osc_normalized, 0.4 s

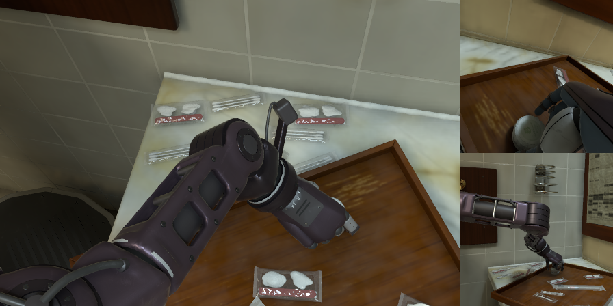R 547 -394 28, 35 9 -93, 26 -97 0, 35, tips 13 7 105, 13 71 105, 5 37 58, -8 34 50, -18 33 46. Camera 353 -554 688, 18 42 -89, 85 -53 -8

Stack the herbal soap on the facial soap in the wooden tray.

[-0.091, -0.003, 0.173, 0.000, 0.000, 0.000, -0.02, 0.000, -0.030, 0.000, 0.000, 0.031, 0.000, 0.000, -0.003, 0.016, 0.000, -0.001, 0.013, -0.001, 0.005, 0.015]
